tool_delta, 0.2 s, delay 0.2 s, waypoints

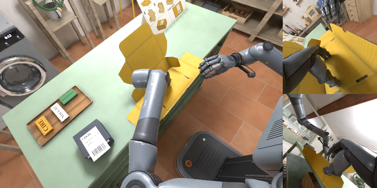R 260 562 405, -79 58 -21, -56 -82 -14, 42, tips 17 17 124, 26 75 124, 6 75 124, -15 75 121. L 52 628 379, 1 100 2, -65 2 -76, 81, tips 17 3 124, 28 -95 125, 6 -95 125, -17 -95 121. Base. Camera 646, -7 87 48, 100 8 0

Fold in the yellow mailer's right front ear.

R471488499500500500498t500501500i500500500m500500500r500500500 L501503512498501500485t500494501i500501500m500504502r500500500 B500500500
